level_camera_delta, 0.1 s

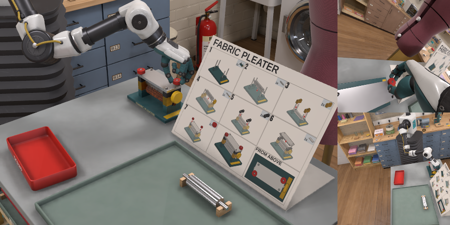R 21 672 1290, 0 100 -1, 100 0 1, 17, tips 16 31 124, 24 64 126, 6 63 125, -10 40 60, -21 40 54. Base. Camera 786, 0 52 85, 100 0 0

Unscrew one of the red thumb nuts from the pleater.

R500500500501480499485t501518494i499490497m500492497r500501497l500501498 B500500500
